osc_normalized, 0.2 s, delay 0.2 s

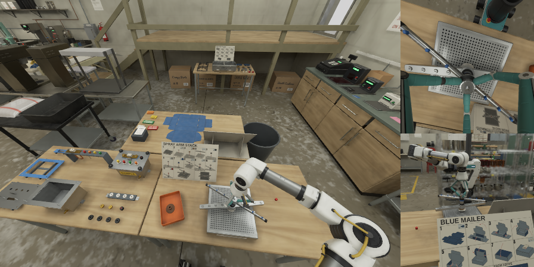R 489 -149 157, 0 1 -100, 23 97 1, 28, tips 0 -20 167, 17 11 167, -19 10 167. Base. Camera 171 3 982, 72 9 -68, 13 -99 0

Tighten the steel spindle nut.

[-0.002, -0.003, 0.005, -0.003, 0.010, 0.650, 0.59, 0.000, -0.014, 0.001, 0.009, 0.006, 0.002, -0.012, 0.008, 0.001, 0.000, 0.000, 0.000]
